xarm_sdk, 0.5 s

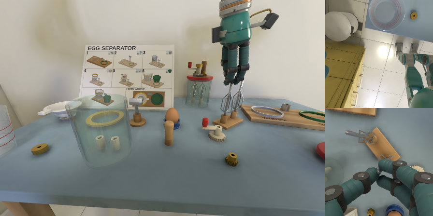R 505 -236 151, 12 -25 -96, -97 17 -17, 0, tips 0 -8 146, 12 7 147, -12 4 146. L 372 379 311, 0 0 -100, 0 -100 0, 126, tips 0 75 145, 12 -74 147, -12 -74 147. Base. Head -6 22. Camera 194 -10 198, 92 -10 -38, -11 -99 0
right.set_servo_cartesian([505.4, -235.5, 150.5, -169.8, -13.0, -102.4])
right.set_gripper_position(0)
right.move_thumb(0.0, -8.0, 145.7)
right.move_index(11.5, 7.4, 147.4)
right.move_middle(-11.5, 4.0, 146.0)
left.set_servo_cartesian([371.9, 379.4, 311.2, 179.9, 0.1, 0.0])
left.set_gripper_position(850)
left.move_thumb(0.0, 75.1, 145.4)
left.move_index(11.5, -74.0, 146.6)
left.move_middle(-11.5, -74.0, 146.5)
base.move(0.0, 0.0, 0.0)
head.move(-6.1, 22.2)

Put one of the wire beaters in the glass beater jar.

right.set_servo_cartesian([505.4, -235.4, 166.8, -169.8, -13.0, -102.4])
right.set_gripper_position(3)
right.move_thumb(0.0, -4.7, 144.9)
right.move_index(11.5, 2.6, 145.7)
right.move_middle(-11.5, 3.4, 145.9)
left.set_servo_cartesian([371.8, 379.5, 311.3, 179.9, 0.1, 0.0])
